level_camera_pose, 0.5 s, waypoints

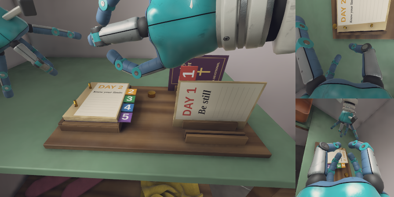R -47 36 195, -85 24 48, 50 6 86, 28, tips 0 -21 123, 21 0 123, 0 21 123, -21 0 123. L -225 122 312, 38 86 34, 62 3 -78, 31, tips 0 23 123, 96 0 108, 0 -22 123, -96 0 108. Base. Head 12 34. Camera 233, 0 55 83, 100 0 0
R488509299415524548550506586028t500500500i500500500m500500500r500500500 L444530328538586534562503422031t500500500i500500500m500500500r500500500 B500500500 E500500

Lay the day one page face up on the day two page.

R508499301411535531525481595029t500499500 L444530328538586534562503422032i501500500r499500500
